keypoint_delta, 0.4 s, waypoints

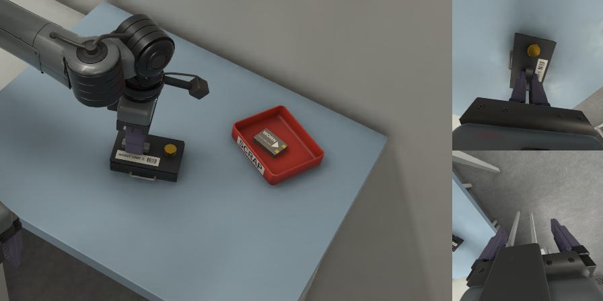R -193 827 465, 0 100 0, -65 0 -76, 94. L -22 931 794, -1 100 0, -13 0 -99, 13. Base. Camera 975, 10 76 64, 99 -13 0

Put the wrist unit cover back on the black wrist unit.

R500500500 L499502500504500513501500487 B499500500
